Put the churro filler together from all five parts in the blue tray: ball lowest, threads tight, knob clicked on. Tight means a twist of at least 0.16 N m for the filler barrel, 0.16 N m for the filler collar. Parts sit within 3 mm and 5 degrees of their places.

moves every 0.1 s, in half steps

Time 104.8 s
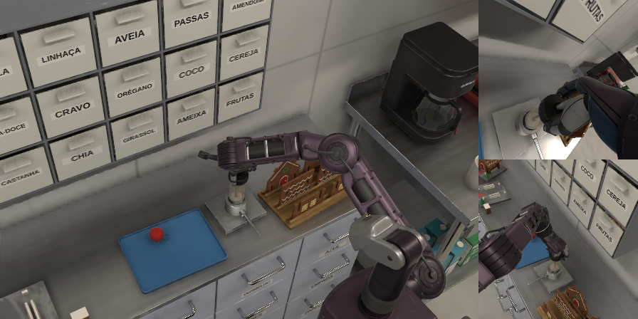C547 R515788505500600500545500590046t512509604i520569605m505568605r492535548l482534544e567722466

hold
hold
Rt502518497i499491499m500492498
R497498497501496498500t500502500i500499500m500499500r501500501l500499501
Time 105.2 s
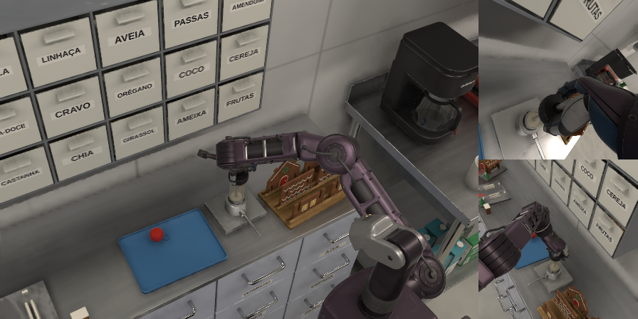C547 R515788505500600500546500589047t512509604i520569605m505568605r491535547l482535543e567722466

R497498497500488500500t500498500i500502500m500502500
R498498496500472500500t500497500i500504500m500504500
R498498496500444500500t500491500i500509500m500509500r500499501l500500501
R498498496500416500500t501493500m500509500r499500502l501499503
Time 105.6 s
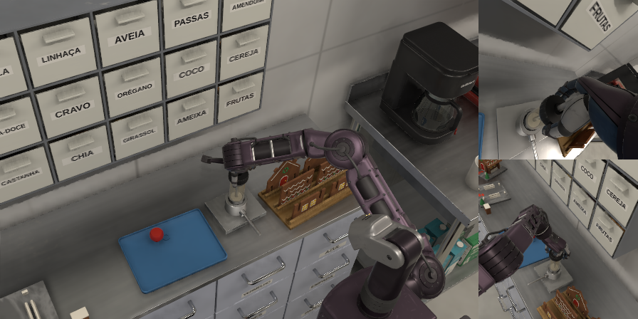C547 R515788505500600500520500598060t512503604i520575605m505575605r492535548l481534544e571720467

R501498496500400500500t501496500i500503500m500505500r499499505e591502550
R503498497500396500500t501501500m501500500l500500502
R501500498500396500500t500502500m500498500r500500503l501499502
R500500497500396500500m500498500r500500502l501499502
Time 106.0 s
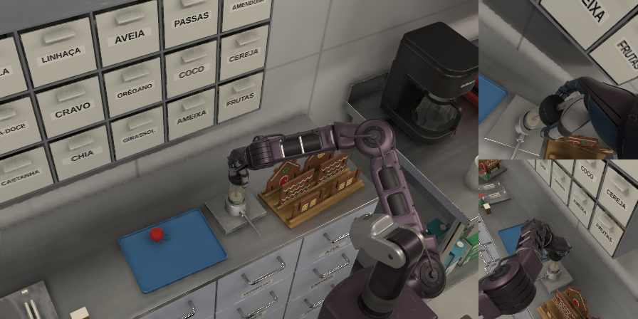C547 R515788505500600500452500588062t513501604i520576605m505577605r491534553l482533547e589722476

R498498496500396500500t500501500r500500502l501499502
R500498497500396500500
R501500498500398500500l500500501e544554526
R500500500499402502500r500500501l500500501
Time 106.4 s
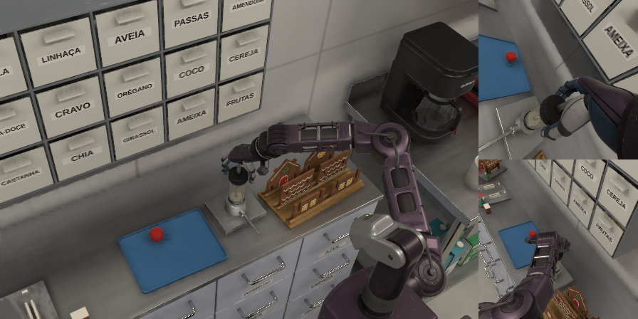C547 R515788504501600501407501536062t513502604i520576605m505576605r491534555l482533549e600730482

R500500500499402502500l500500501
R500500500500400500500
R498500499500396500500e452562505
R498500496500396500500
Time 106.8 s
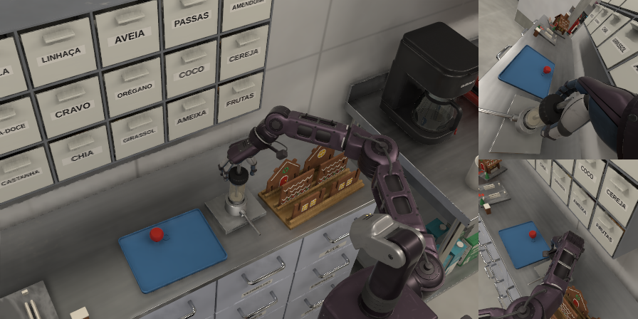C547 R515788505500600500405500469061t513502604i520576605m505576605r492534555l482533550e597744485

R497500495499426502500
R499500494
R503498497500492500500
R503498497
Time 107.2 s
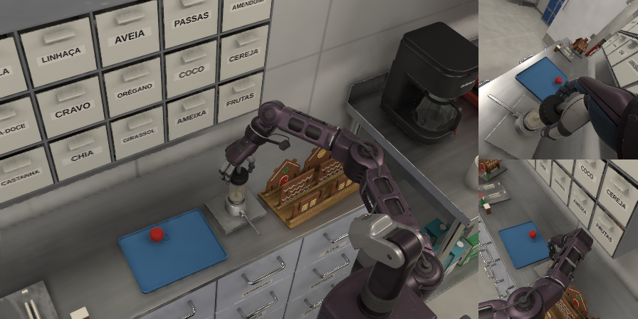C547 R515788505499600499415499447061t513502604i520576605m505576605r492534555l482533550e589748484

hold
Rt500506500i500494500m500495500
R497498497501502498500
R500498497i500494500m500495500
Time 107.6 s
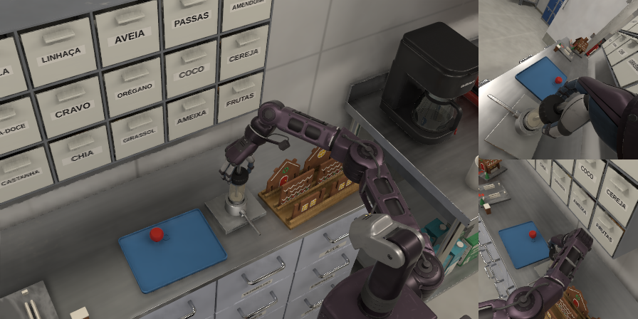C547 R515788505500600500415500448053t513506604i520571605m505572605r492534555l482533550e589748484

R500498497501504498500t500501500i500494500m500495500
R500498497500508500500i500494500m500495500
R500498497500512500500i500499500m500495500
R501500498502522501500t501510500i499497500m500497500
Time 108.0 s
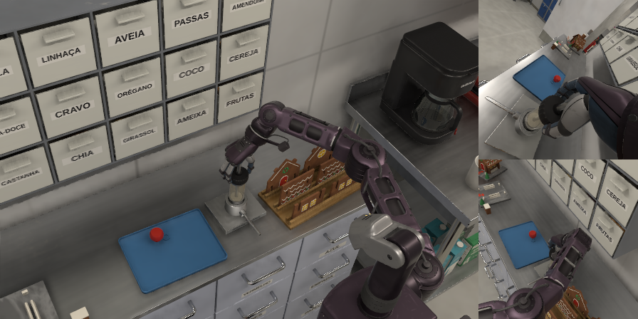C547 R515788504500600500412500453051t512505604i520569605m505569605r492534555l482533550e590747484

R501500498502540501500t502523497i499492499m500493498r500500497l500501498e542480506
R501498498500562500500t503533493i498485498m500487496l501500498
R500498497500584500500m500486496
R498498496500598500500t502531493i498482497m500484496r500500498l501500498
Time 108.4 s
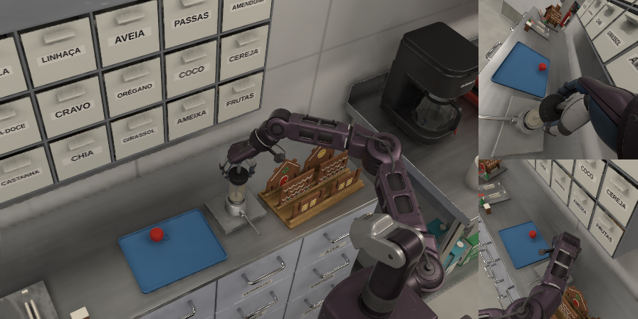C547 R515788505500600500400500497047t513509604i520569605m505569605r492534553l483533548e599742485

R498498496502600501500r500500498e517418480
R498498496499600502500r500500498l500500498
R500498497499598502500r500500498l500500498e473432473
R500498497499600502500
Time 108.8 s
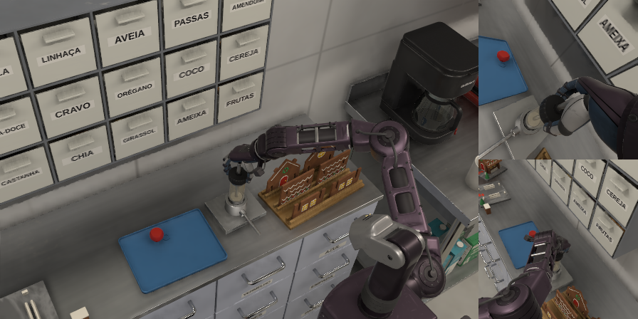C547 R515788505500600500420500560047t512509604i520568605m505569605r492534550l482533545e599727481

R500500497500606500500r500500498l500500498e449482484
R500498497500612500500
R500500497500614500500
R500500497501614498500m499484496r500501498l500501499e404490462
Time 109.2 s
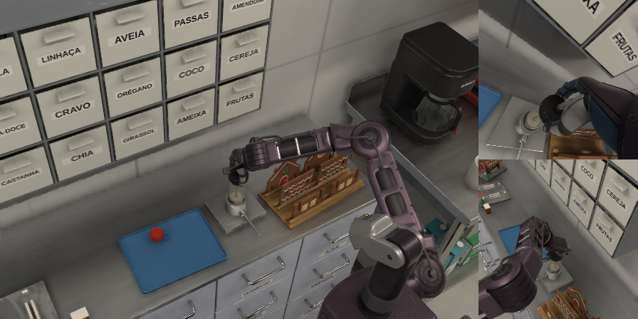C547 R515788505500600500482500598047t512509604i521568605m506569605r492534549l482533544e587724477

R500500497501612498500e399496456
R500500497501612498500e393496441
R500500497500582500500e417496447
R498498496502540501500
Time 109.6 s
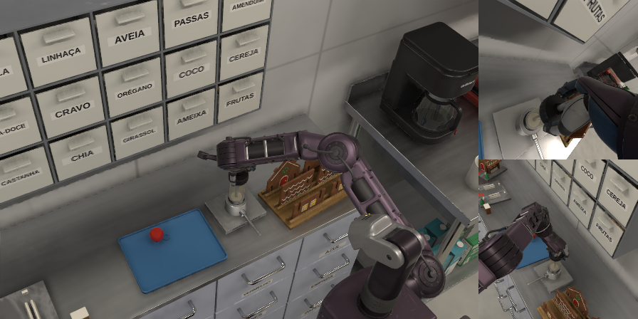C547 R515788505500600500545500589047t512509604i520568605m505569605r492535548l482534543e568723467

R501498496500510500500
hold
hold
Rt502521497i499489499m500490498r500501500l500501500
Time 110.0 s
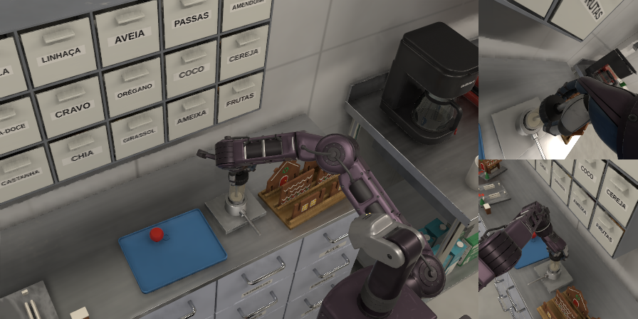C547 R515788505500600500546500589047t513509605i520568605m505568605r492535548l482534543e566722466

R500498497502496501500t500505500i500497500m500497500r500501500l500501500
R500498497502486501500t500498500i500501500m500501500r500499500l500499500
R500498497500472500500t500496500i500503500m500503500r500499500l500499500
R500500497500444500500t500493500i500506500m500507500r500499501l500499501
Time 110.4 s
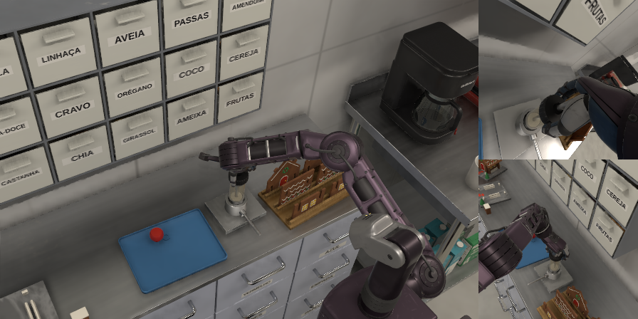C547 R515788505500600500534500594053t513505605i521571605m505571605r492534548l482534543e569721466

R500500497500416500500t499493500i499509500m500509500r500499502l500499503e573488534
R501498496500400500500t500496500i499505500m501505500r500499505e593502548
R501498496500396500500t500500499m501501500r500500504l501499505e599520553
R501498498500396500500t500502500i500499500r500500503
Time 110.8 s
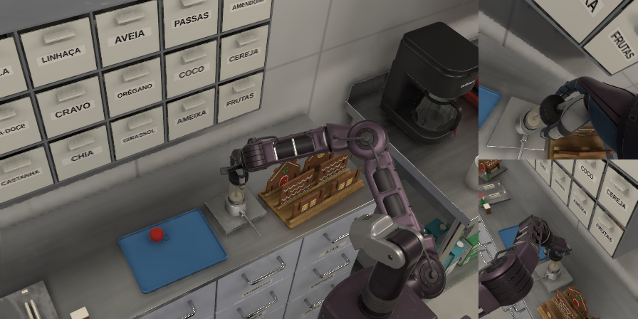C547 R515788504501600500469500595063t513501604i520577605m505577605r492534552l482532547e584721474

R500500497500396500500r500500502
R500498497500394500500r500500502
R500498497499396502500l500500501e560544528
R500498500499402502500r500500502e542550524
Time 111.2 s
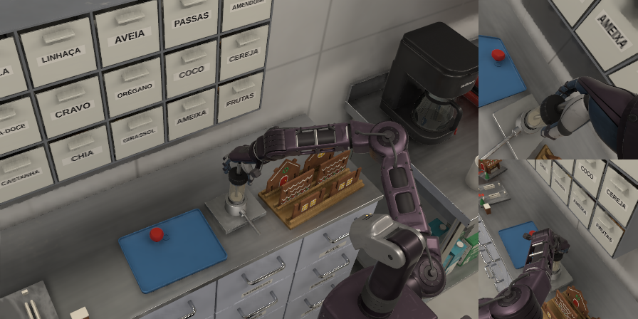C547 R515788504501600500414501552062t513502605i520576605m506576605r492534554l482532549e599728481

R499500502499404502500
R498500499499404502500
R498500499499402502500e480570515
R500500497502398501500
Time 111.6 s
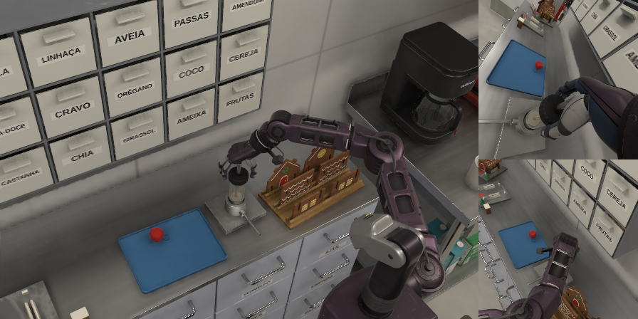C547 R515788505500600500401500488062t513502605i520576605m506576605r492533555l482532550e600741485

R500500497502396501500
R498500496500422500500
R498500496500462500500
R501498496500490500500
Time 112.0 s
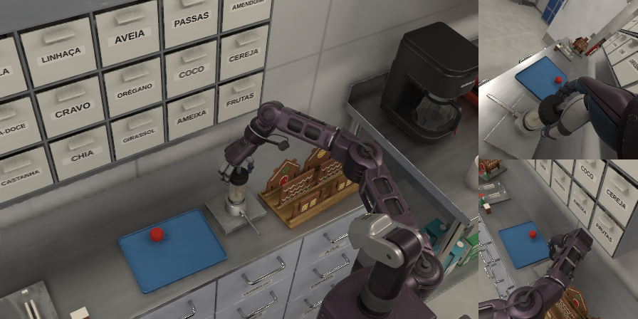C547 R515788505500600500415499447062t513502605i520576605m506576605r492533555l482532550e589748484

hold
hold
Rt500504500i500495500m500495500
R497500497501502498500
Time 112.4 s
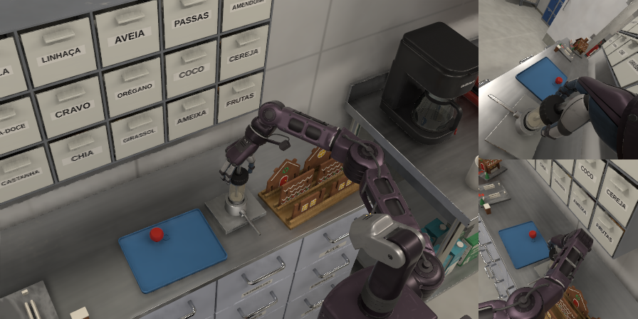C547 R515788504499600499415499447058t513504605i520574605m506574605r492533555l482532550e589748484

R498500499501504498500t500504500i500495500m500495500
R500498497501506498500t500504500i500495500m500495500
R500498497500512500500t500504500i500495500m500495500
R500498497502518501500t500504500i500499500m500495500
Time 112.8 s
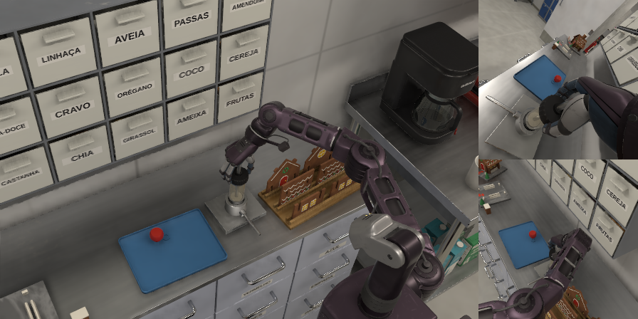C547 R515788504500600500412500452050t512507605i520570605m506570606r492533555l482532550e590748484

R500498497502534501500t500505500i500498500m500497499e537482505
R501498498500554500500t501517498i499492499m499493498r500500498l500501499
R501500498500578500500t502528495i499486499m499487497l501500498
R500498497500596500500t503530494i498485498m499485496r500500497
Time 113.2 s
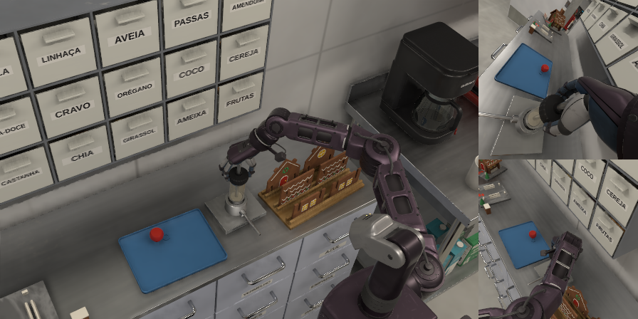C547 R515788505500600500400501492047t513509604i520569605m505569605r492533554l482533548e598743485

R500498497502602501500t502531493i498483498m500483496l501500498e526422485
R498498496500600503500i498482497r500500498l500500498
R498498496499598502500r500500498
R500498497499600502500i498483497r500500498l500500498e464448475
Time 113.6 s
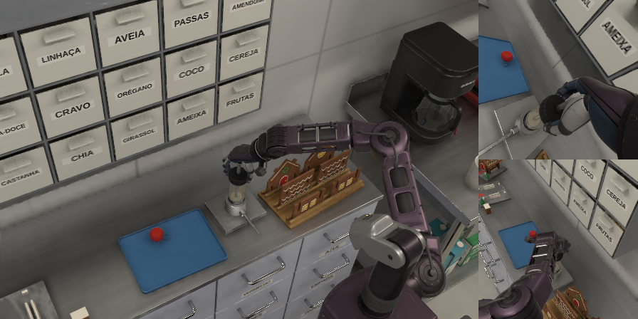C547 R515788505500600500417500556047t512509605i520568605m505569605r492533551l482533546e599728481

R500498497500604500500
R500498497500608500500t504531493r500500498l500501498e437490482
R500500497500612500500
R500500497500612500500e410494467
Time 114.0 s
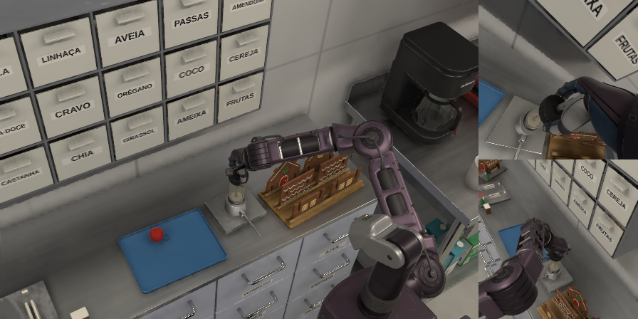C547 R515788505500600499476500597047t513509605i520568605m506568605r492533549l482533544e588724477

R498498496501614498500r499501498l500501499
R498500496501614498500e394498446
R498500496501594498500e408496442
R498498496500554500500
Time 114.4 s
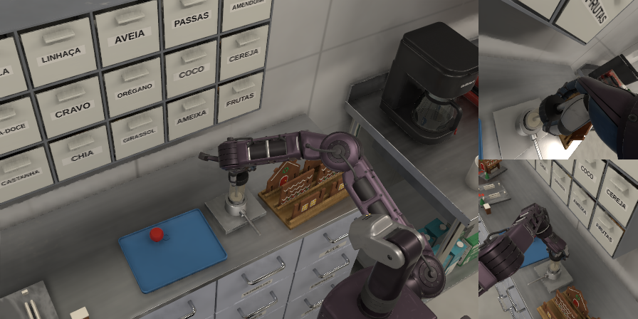C547 R515788505500600500543500590047t513509605i520568605m505568605r491534548l482534543e569723468

hold
Rt503531492r500501499l500501499
hold
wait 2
R499498494
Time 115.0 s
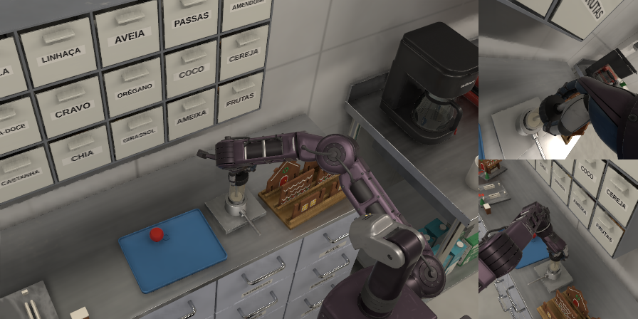C547 R515788505500600500546500589047t513509604i520568605m505568605r491535547l482535542e567723466

R498498493
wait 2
Rt501518498i499491499m500491498r500501500
R497498495500496500500t500502500i500499500m500499500r500501500
R498498496500486500500t500498500i500502500m500502500r500499500
R498498496502472501500t500496500i500503500m500503500r500499500e517484504
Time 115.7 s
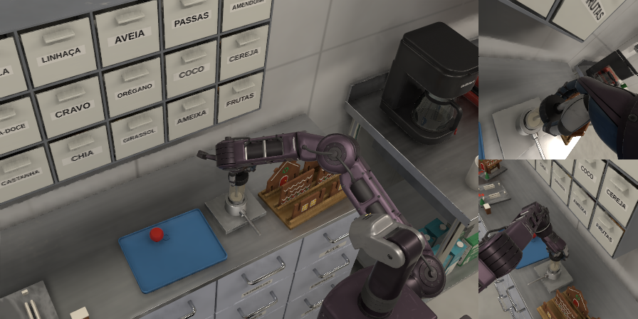C547 R515788505500600500543500590050t513508605i520570605m505570606r492535547l482535542e567723466

R498500496500444500500t500490500i500508500m500508500r500499501l500500501
R500500497500416500500t500492500i500508500m500508500r500499503l500499503e573486534
R501498496500400500500t500496500i500504500m500505500r500501505l501497504e594504552
R503498497500396500500t500501500m500500499r500499506l500499503
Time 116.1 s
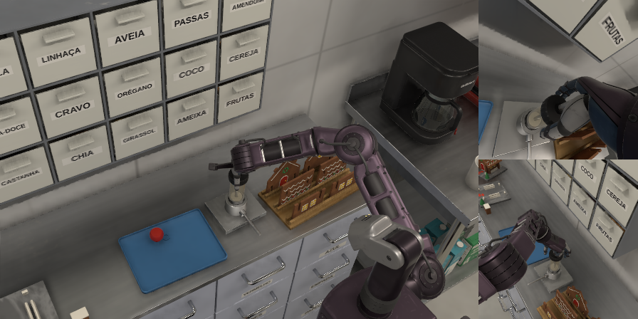C547 R514788504500600500494500600066t513500605i520578605m505578606r492534550l482534545e579720472

R501498498500396500500i500498500m500498500
R500500497500396500500l500500501
R500498497499394502500t500501500r500500502l500500502
R501500498499396502500
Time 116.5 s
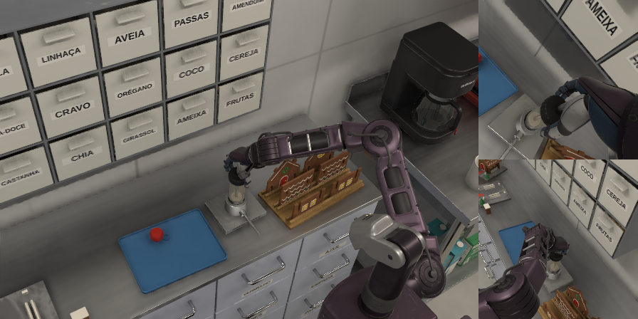C547 R515788504501600500431501572062t513502605i520576605m505577605r492533554l482533547e595725479

R502500501499400502500e546552525
R500500500502406501500l501499502
R498498499502406501500
R498498499500402500500
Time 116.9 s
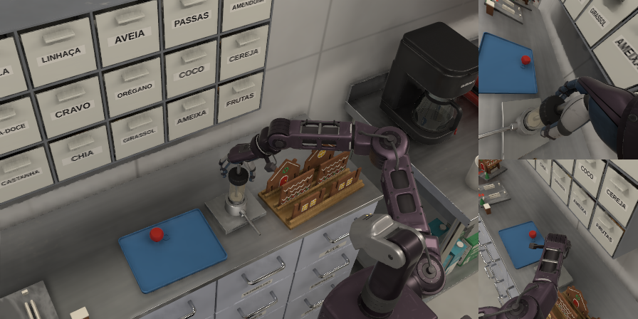C547 R515788504500600501401500514062t513502605i520576605m505576605r492534555l482533549e601737484

R501500498498396499500
R500500497500394500500e429550495
R499500494499420502500
hold
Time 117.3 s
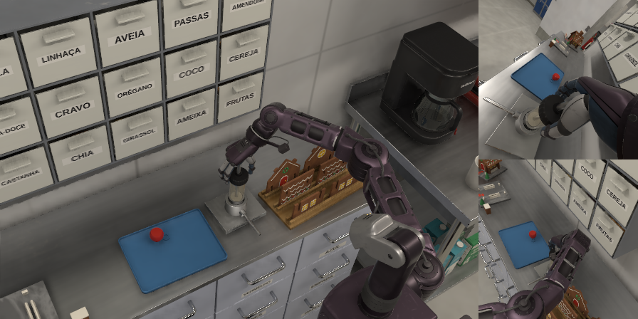C547 R515788504500600500413499451062t513502605i520576605m505576605r492534555l482533550e590747484

R501500496500490500500
hold
hold
Rt500504500i500495500m500495500
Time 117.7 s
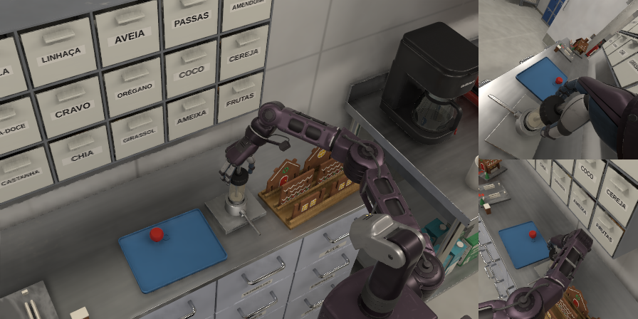C547 R515788504499600499415499447062t513502605i520576605m505576605r492534555l482533550e589748484

R497498497501502498500
R498498499503504500500t500504500i500495500m500495500
R500498497502506501500t500504500i500495500m500495500
R501498496500512500500t499504500i500495500m500495500
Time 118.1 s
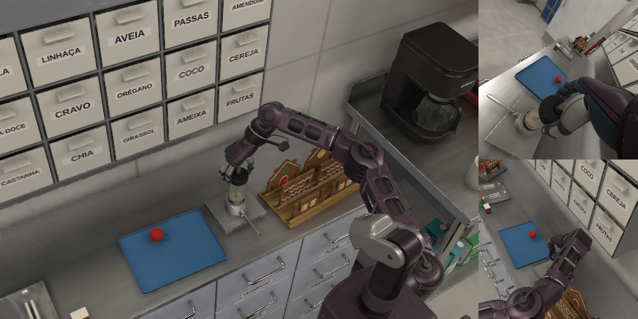C547 R515788504500600500414500449052t513506605i520571605m505571606r492534555l482533550e590748484

R500498497500518500500t500504500i500495500m500495500
R500500497500534500500t500505500i499498500m500498499
R500500497500554500500t502517498i499493499m500492498r500500498l500501499e545474506
R501498498500578500500t503529495i498487498m500487496l500500498
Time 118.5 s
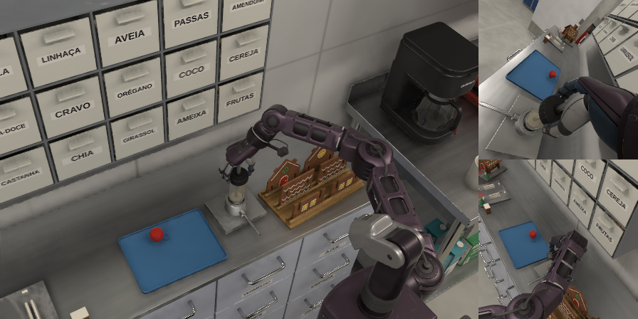C547 R515788504500600500405500470049t512507605i520569605m505569605r492534555l482533550e595745485

R500498497500596500500t503531494i499485498m500486497r500500497
R498498496502602501500t503531493i498483497m499483496l501500498
R498498496502600501500t502531493r500500498l501501498e498414475
R499498494499598502500r500500498e478428474
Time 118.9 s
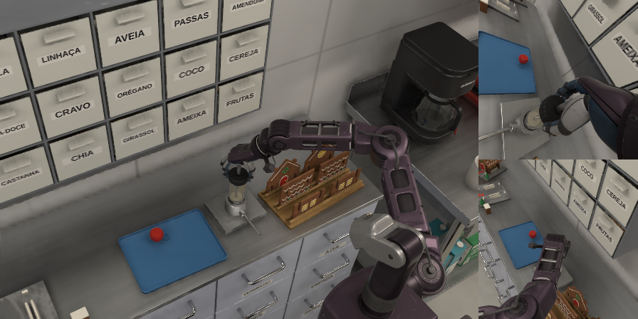C547 R515789504500600501406500534047t513509605i520568605m505568605r492534552l483533547e601732483

R498498496499600502500r500500498l500500498
R500498497500604500500e448468478
R500498497501608498500r500500498l500500498e436488481
R498498496501614498500
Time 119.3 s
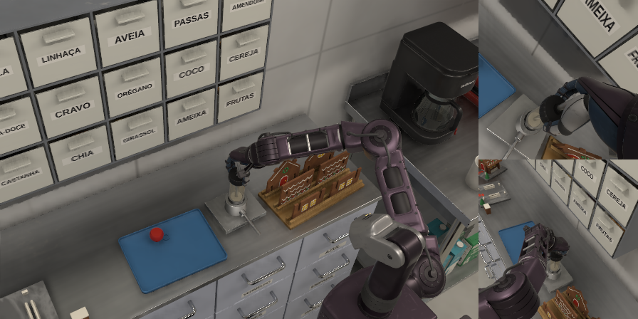C547 R515789505500600499449501586047t512509605i520568605m504569605r492533550l482533545e592724478

R499498494501614498500e409492466
R499498494501614498500r500501498l500501499
R501500496501612498500e396498447
R499500494501594498500e405496439
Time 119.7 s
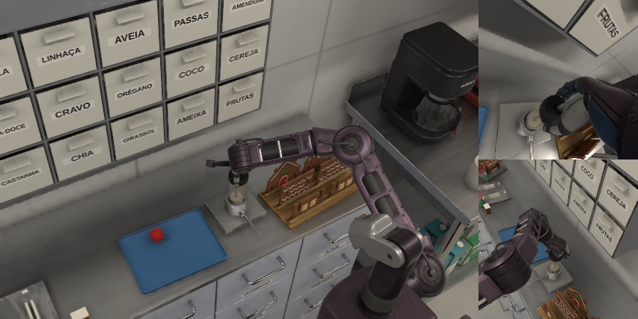C547 R515789505500600500523500597047t513509605i520568605m504568605r492534548l482534544e574723471

R498498493501554498500
R498498493500520500500r499501499l500501499
hold
hold
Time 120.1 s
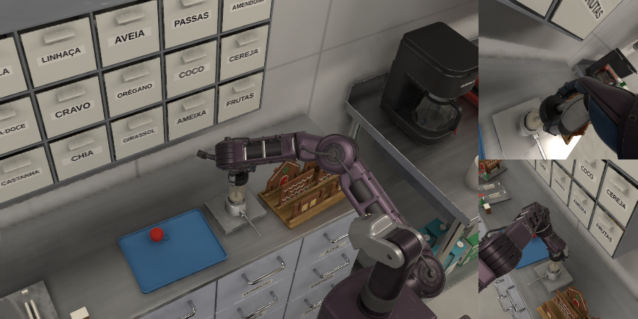C547 R515789505500600500546500589047t513509605i520568605m504569605r491535547l482535543e567723466

R499498494500498500500t502525495i499487498m501486497r500501500
R499498494500496500500t500510499i500495500m500495499
R499498494500486500500t500499500i500501500m500501500r500499500
R498498493500472500500t499497500i500503500m499503500r500499500
